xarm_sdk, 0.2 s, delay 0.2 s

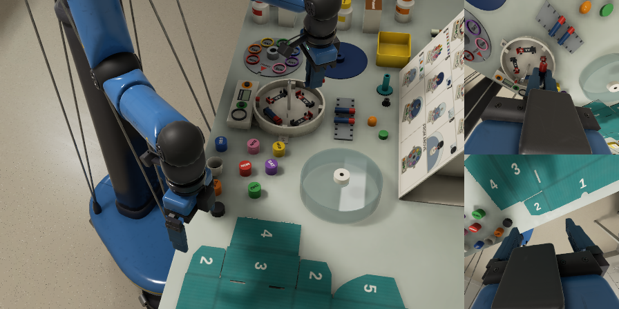R 411 -442 144, 0 0 -100, 0 -100 0, 94. L 462 38 130, -6 4 -100, 71 -70 -7, 13. Base. Camera 830 -1006 1113, -33 58 -75, 89 45 -5
right.set_servo_cartesian([411.2, -442.0, 144.1, -180.0, 0.0, 0.0])
right.set_gripper_position(850)
left.set_servo_cartesian([462.2, 38.2, 129.7, -176.1, 0.6, 45.7])
left.set_gripper_position(117)
base.move(0.0, 0.0, 0.0)

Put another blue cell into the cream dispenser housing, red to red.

right.set_servo_cartesian([411.5, -441.8, 144.0, -180.0, 0.0, 0.0])
left.set_servo_cartesian([444.0, 13.2, 73.4, -174.3, 0.1, 58.3])
left.set_gripper_position(81)
base.move(-0.1, 0.0, 0.0)
